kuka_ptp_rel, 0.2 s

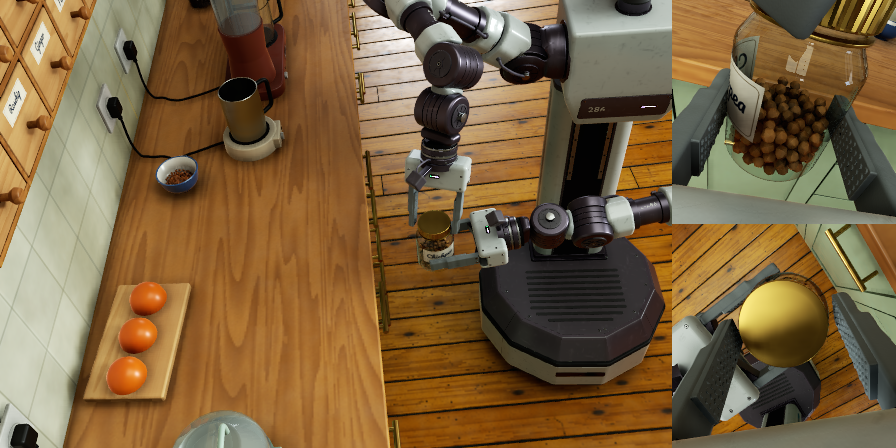R joints -13 132 19 118 -60 19 156, 461 -409 127, 30 -9 -95, -27 -96 0, 71. L joints 72 -12 -93 75 0 -6 -107, 462 -418 58, 12 -99 -10, -99 -12 0, 70. Torso joints 618. Camera 1323 -406 1118, -65 -14 -74, -7 99 -13

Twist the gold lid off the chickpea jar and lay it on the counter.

R: PTP_REL {A1 -5.42, A2 3.00, A3 1.70, A4 -8.02, A5 -3.21, A6 9.08, A7 -5.11}
L: GRIP(60.4)
